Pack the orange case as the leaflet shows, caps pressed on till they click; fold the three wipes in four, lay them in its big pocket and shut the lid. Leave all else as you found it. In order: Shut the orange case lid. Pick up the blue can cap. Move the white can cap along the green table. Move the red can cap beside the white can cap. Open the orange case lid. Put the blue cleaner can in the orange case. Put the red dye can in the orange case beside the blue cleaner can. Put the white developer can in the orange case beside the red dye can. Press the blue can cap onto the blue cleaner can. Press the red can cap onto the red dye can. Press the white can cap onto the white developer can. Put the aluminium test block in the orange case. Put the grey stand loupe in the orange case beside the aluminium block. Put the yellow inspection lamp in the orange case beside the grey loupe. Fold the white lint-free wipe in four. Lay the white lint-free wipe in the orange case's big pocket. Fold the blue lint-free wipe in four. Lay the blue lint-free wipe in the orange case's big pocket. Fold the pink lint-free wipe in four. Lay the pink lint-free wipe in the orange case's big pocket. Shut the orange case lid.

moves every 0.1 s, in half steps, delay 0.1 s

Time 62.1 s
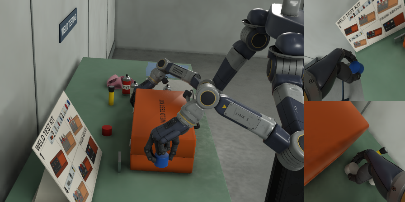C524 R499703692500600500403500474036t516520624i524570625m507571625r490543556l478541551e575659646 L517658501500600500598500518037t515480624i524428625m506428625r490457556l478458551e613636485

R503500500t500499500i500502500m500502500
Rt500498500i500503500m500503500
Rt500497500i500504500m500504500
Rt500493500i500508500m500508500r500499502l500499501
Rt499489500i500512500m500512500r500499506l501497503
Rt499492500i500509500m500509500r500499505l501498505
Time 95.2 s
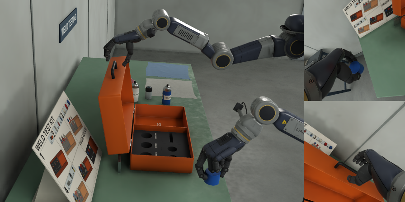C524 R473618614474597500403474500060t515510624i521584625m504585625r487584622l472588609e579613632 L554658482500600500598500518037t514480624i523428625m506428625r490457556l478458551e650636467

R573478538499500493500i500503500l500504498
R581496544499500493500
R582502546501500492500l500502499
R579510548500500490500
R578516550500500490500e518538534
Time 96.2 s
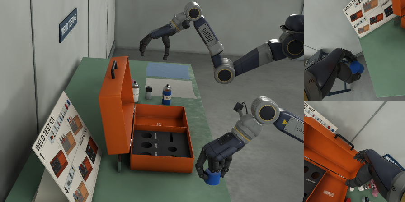C524 R511620637486599500401486500080t515499624i521594625m504594625r487594621l473593608e588635646 L554657482500600500598500518037t514480624i523428625m506428625r490457556l478458551e650636467

R557546556500500490500
R557548556500500490500
R554548556500500490500
R556546555500500490500
R559546552501500492500
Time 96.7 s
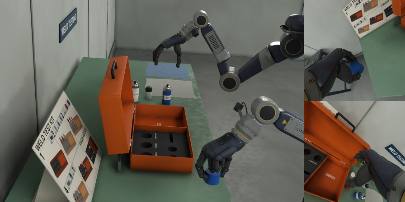C524 R526633653495600500400495500080t515499624i521594625m504594625r487594621l473593608e598646652 L554657482500600500598500518037t514480624i523428625m506428625r490457556l478458551e650636467

R562546550501500494500
R565546544499500496500
R567544540
R570544538
R571546535
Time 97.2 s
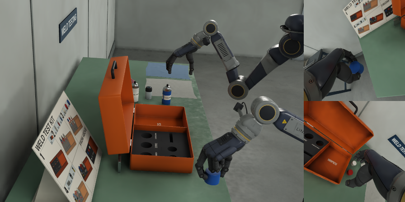C524 R543646665499600500400499500080t515499624i521594625m504594625r487594621l473593608e611657655 L554657482500600500598500518037t514480624i523428625m506428625r490457556l478458551e649636467

R571546535
R565542532
R556536526
R541526521
R528518515
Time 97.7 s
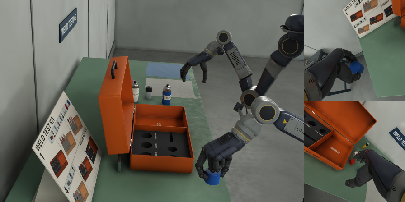C524 R561657674499600500400499500080t515499624i521594625m504594625r487594621l473593608e627666652 L554657482500600500598500518037t514480624i523428625m506428625r490457556l478458551e649636467

R515508508
R507502502
hold
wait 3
R500500500
hold
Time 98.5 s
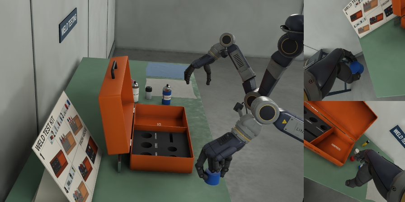C524 R564660676500600500400500500080t515499624i521594625m504594625r487594621l473593608e630667650 L554657482500600500598500518037t514480624i523428625m506428625r490457556l478458551e649636467

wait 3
Rt500497500i501503500m501502500r500493500l499501500
Rt500493500i502508500m501506500r501468491l501482503
Rt500490499i502509499m502510500r502449468l505454491
Rt500491499i501505500m502510500r502456451l507445465
Ri501504499r502479457l504466451
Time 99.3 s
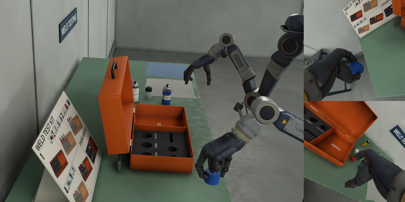C524 R564660676500600500400500500096t515491624i523603625m505602625r488552603l476560607e630667650 L554657482500600500598500518037t514480624i523428625m506428625r490457556l478458551e649636467

Rr501495475l501491461
Rl500501485
Rr500499497 Lt501486498m500506499
Rr500500498l500500498 B502497500
B508490500
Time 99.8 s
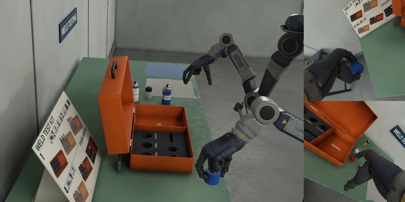C524 R564660676500600500400500500096t515487623i524603625m506606625r490540567l479538562e630667650 L554657482500600500598500518037t514480624i523428625m506428625r490457556l478458551e649636467

Rl500501498 B517479500
B526468500
R493506511 B532460500
B536455500
B537453500
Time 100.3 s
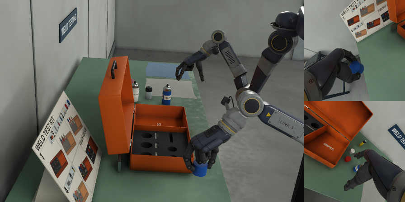C524 R554660688500600500400500500096t515487623i524603625m506606625r490540566l478539560e619667664 L543657495500600500598500518037t514480624i523428625m506428625r490457556l478458551e638636480

B536455500
B533460500
B527466500
B520475500
B511486500
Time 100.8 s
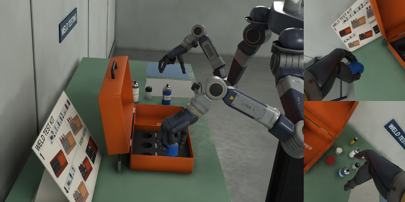C524 R535660712500600500400500500096t515487623i524603625m506606625r490540566l478539560e601667687 L524657519500600500598500518037t514480624i524428625m506428625r490457556l478458551e620636503

hold
hold
hold
hold
hold
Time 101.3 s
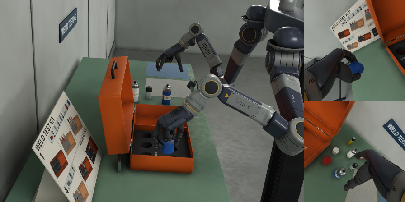C524 R533659715500600500400500500096t515487623i524603625m506606625r490540566l478539560e598667690 L523657521500600500598500519037t514480624i524428625m506428625r490457556l478458551e618636507

hold
hold
hold
hold
hold
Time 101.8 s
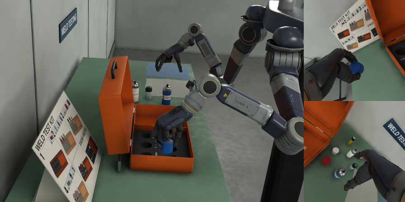C524 R532660715500600500400500500096t515487623i524603625m506606625r490540566l478539560e598667690 L522657522500600500598500518037t514480624i524428625m506428625r490457556l478458551e618636507

R501508502t500507501i500493500m500492500
R500518503t500512501i500489500m500488500
R501526502t500512501i500489500m500488500
R501532502t500513500i500490499m500488500
R501536502t500504500i500499500m500498500
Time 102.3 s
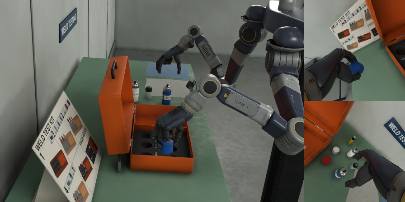C524 R532663715500600500400500500081t515498624i523593625m506595625r490540566l478539560e600668689 L522657522500600500598500518037t514480624i524428625m506428625r490457556l478458551e618636507

R501536502t500512501i500495501m500494500r500500498l501500498
R500536500t500502500i500499500m500499500r501500500l501500500
R500536500t500509500i500493500m500495500r500500499l500500499
R501536502t500499499i500500499m500498500r500500501l500500501
R501534502t500505500i500498500m500496500l500500499
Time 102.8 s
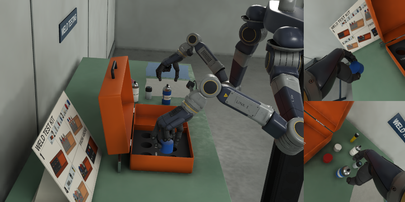C524 R532674715500600500400500500064t515508625i523587625m506588625r491540565l479539559e606670684 L522657522500600500598500518037t514480624i524428625m506428625r490457556l478458551e618636507

R503534500t500497500i500501500m500499500l500500501
R503534500
R501536502m500501500
R501536502
R503530500
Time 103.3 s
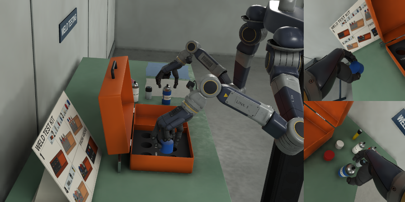C524 R532683715500600500400500500063t515508624i523586625m506586625r490540566l478539560e612671681 L522657522500600500598500518037t514480624i524428625m506428625r490457556l478458551e618636507

R503526500
R501520502 Lt502486497
R501514502
hold
R503502500
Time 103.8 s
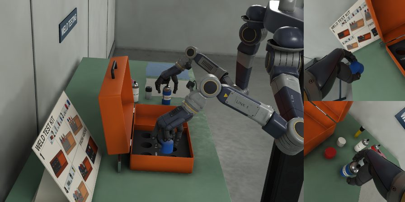C524 R532690716500600500400500500063t515508624i523586625m506586625r490540566l478539560e614671679 L522657522500600500598500518037t515480624i524428625m506428625r490457556l478458551e618636507

hold
hold
Rt500504500i500496500m500496500
Rt500505500i500495500m500495500
Rt500505500i500495500m500495500
Rt500504500i500495500m500495500
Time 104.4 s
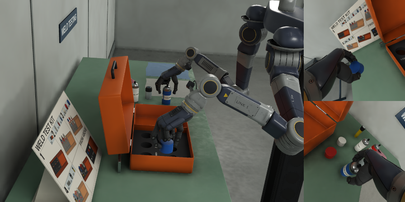C524 R532690715500600500400500500058t515510624i523583625m506583625r490540566l478539560e615671679 L522657522500600500598500518037t515480624i524428625m506428625r490457556l478458551e618636507

Rt500504500i500495500m500495500
Rt500504500i500495500m500495500
Rt500504500i500495500m500495500
Rt500504500i500495500m500495500
Rt500504500i500495500m500495500
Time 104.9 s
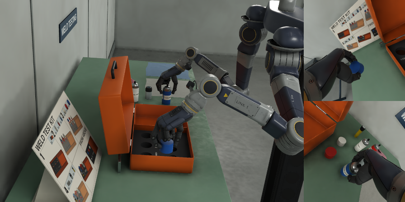C524 R532690715500600500400500500045t515516624i523576625m506576625r490540566l478539560e615671679 L522657522500600500598500518037t515480624i524428625m506428625r490457556l478458551e617636507

Rt500504500i501500500m500495500
Rt500501500i500499500m500499500
Rt500510499i499495499m500496499r500500499l501500498
Rt501518496i499490498m500492497r500500497l501500497
Rt502524494i499488497m500489496 Lt500486497
Rr500500497l501500497
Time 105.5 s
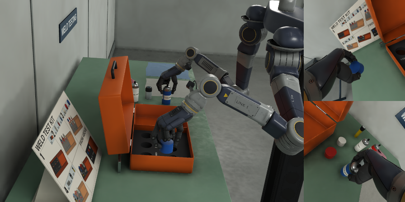C524 R532690715500600500400500500038t515519624i524573625m506572625r490540564l479539558e615671679 L522657522500600500598500518037t515480624i524428625m506428625r490457556l478458551e618636507

Rt502523494i498487497m499488496r500500497
Rl501500498
Rr500500497l500500498
hold
R501494502r500500497l500500498
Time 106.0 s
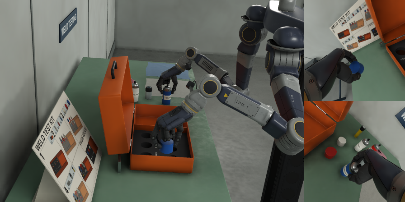C524 R532690715500600500400500500038t515520624i523573625m505572625r490540560l479539555e615671679 L522657522500600500598500518037t515480624i524428625m506428626r490457556l478458551e618636507

R501476502 L503498500500502500500
R501454502r500501498l500501498 L502498499500504500500
R503430500 L500498497500506500500
R502414499 L500498497500508500500
R498410486r499501499l500501499 L502498496500508500500
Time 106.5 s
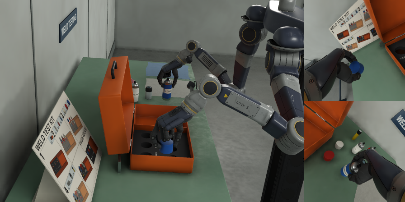C524 R532679715500600500400500500038t515520624i523573625m505572625r491541557l479540552e611671681 L522657521500600500599500515037t515480624i524428625m506428626r490457556l478458551e618636506

R496418470500498500500 L502498496500508500500
R491444445500496500500 L502500496500508500500
R487468422499494498500t501523494r500502499l500501499 L502500496498506501500
R486486411499494498500 L502498496501506502500
R484494409500494500500 L500498497501508502500
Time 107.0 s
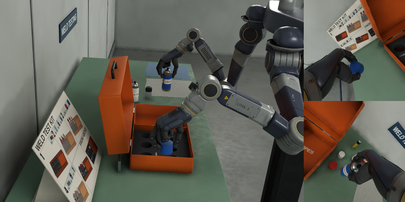C524 R529663701500600500400500497038t515520624i523573625m505572625r490542556l478541551e602669685 L521658520500600500600500508037t515480624i524428625m506428626r490457556l478458551e618636506

R486498411500494500500 L500498497500508500500
R484496412498494501500 L502498496500508500500
R484498412498494501500 L502498496500508500500
R484498412500494500500 L500498497500508500500
R484496409500494500500 L500498497500508500500
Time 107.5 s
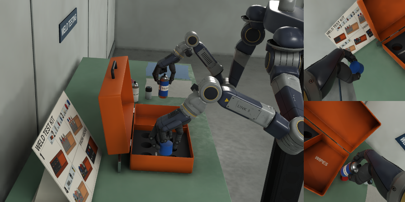C524 R524663676500600500400500491038t515520624i523573625m505572625r490543556l478542551e601669681 L521657519500600500600500500037t515480624i524428625m506428626r490457556l478458551e619635506

R484496409498494501500 L500498497500508500500
R484498412498494501500 L502498496498508501500
R484496412498494501500 L502498499498508501500
R486496411500494500500 L502498499500508500500
R486498411500494500500 L500498497500508500500
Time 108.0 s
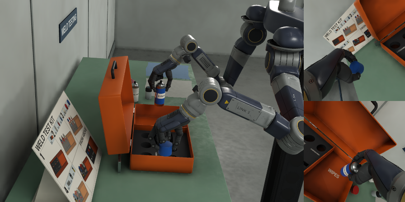C524 R519662651500600500401500486038t515520624i523573625m505572625r490543556l478542551e595667678 L521658517500600500600500492037t515480624i524428625m506428626r490457556l478458551e618635506

R487500412498494501500 L500498497500508500500
R487500412498496501500 L502498499500508500500
R488500411498496501500 L502498499500508500500
R490502410500496500500 L502498499500508500500
R491502411500496500500 L502498499500508500500
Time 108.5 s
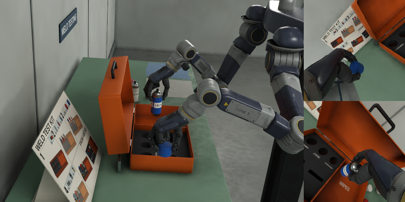C524 R515663626500600500402500481038t515520624i523573625m505572625r490543556l478542551e586663671 L520658516500600500599500485037t515480624i524428625m506428626r490457556l478458551e618634505

R490502412498496501500e464476470 L502498499500508500500
R490502412498496501500 L500498497500506500500e499492496
R488502411 L502496499500508500500
R488502411498496501500 L503498497498508501500
R491502411 L500498497501508502500
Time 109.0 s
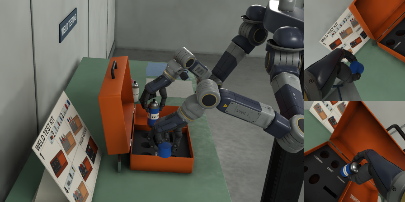C524 R512664600500600500402500478038t515520624i523573625m505572625r490543556l478542551e577656661 L520657515500600500597500477037t515480624i524428625m506428626r490457556l478458551e617633504

R491502411498496501500 L500498497500508500500
R488504411 L502498499500508500500
R488510414498496501500 L502498499500508500500
R492520421 L502498499500508500500
R495538447498498501500 L502496499500506500500
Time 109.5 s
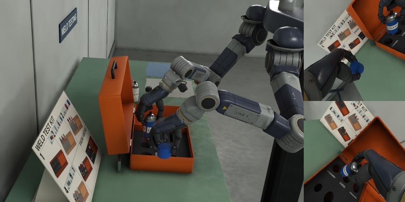C524 R508667576500600500403500475038t515520624i523573625m505572625r490543556l478542551e571646647 L520658514500600500595500470037t515480624i524428625m506428626r490457556l478458551e617632504

R497552474 L502498499500506500500
R501548494 L503498500
R501536502 L501498502498502501500
R503518503 L501496502498502501500
L504498502
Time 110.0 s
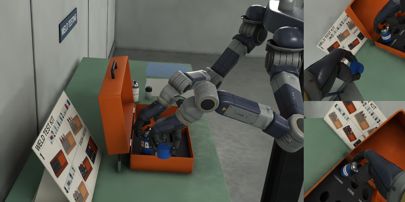C524 R507679570500600500403500474038t515520624i523573625m505572625r490543556l478542551e573645643 L519657513500600500594500466037t515480624i524428625m506428626r490457556l478458551e616632504

hold
hold
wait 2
R501498504
R501496504
hold
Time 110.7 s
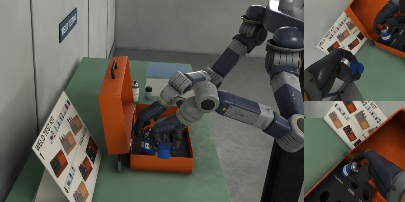C524 R507679570500600500403500474038t515520624i523573625m505572625r490543556l478542551e573646644 L520658513500600500594500466037t515480624i524428625m506428626r490457556l478458551e616632504

R503496503
hold
R503498503
R503500503
R501502502
R500506503
R501508502
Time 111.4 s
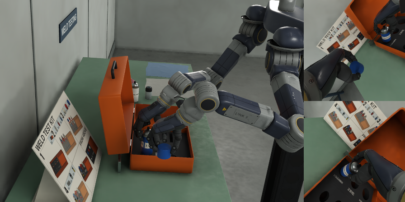C524 R507679570500600500403500474038t515520624i523573625m505572625r490543556l478542551e573646644 L520657513500600500594500466037t515480624i524428625m506428626r490457556l478458551e616632504

R503512503
R503512503
R503510503t500523494m501488496
R501508502
R503506500500500500500
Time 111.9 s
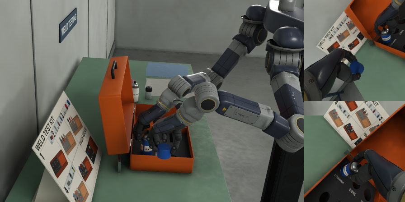C524 R507683570500600500403500474038t515520624i523572625m506572625r490543556l478542551e573647644 L520657513500600500594500466037t515480624i524428625m506428626r490457556l478458551e616632504

R503504500
R503502503
hold
Rt503523495
R501496502
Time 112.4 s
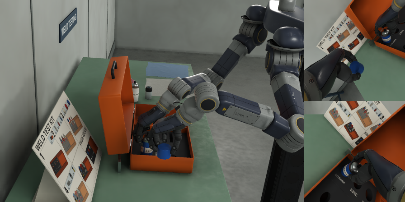C524 R507684570500600500403500474038t513520624i524572625m507572625r490543556l478542551e574647644 L520658513500600500594500466037t515480624i524428625m506428626r490457556l478458551e616632504

hold
R501498502
R503502503
R503508503
R503512503
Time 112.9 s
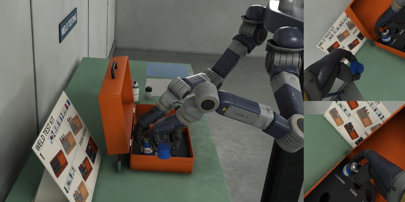C524 R507685570500600500403500474038t514519624i524572625m507572625r490543556l478542551e574647644 L520658513500600500594500466037t515480624i524428625m506428626r490457556l478458551e616632504

R501512502
R503510500t503524494
R504508502
R503506503
R503504503 Lm500507498
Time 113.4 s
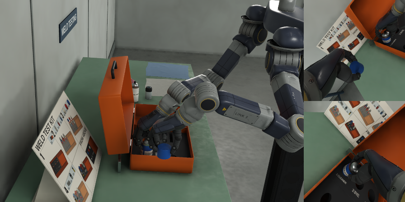C524 R507688570500600500403500474038t515519624i524572625m507572625r490543556l478542551e574648644 L520658513500600500594500466037t515480624i524428625m506428626r490457556l478458551e616632504

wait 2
Rt501512498i499494499m500494499 L501498502
Rt500499500i500499500m500499500
Rt500498500i500502500m500501500
Rt500497500i500503500m500503500
Rt500497500i500504500m500504500
Rt500493500i500508500m500509500r500499502l500499501
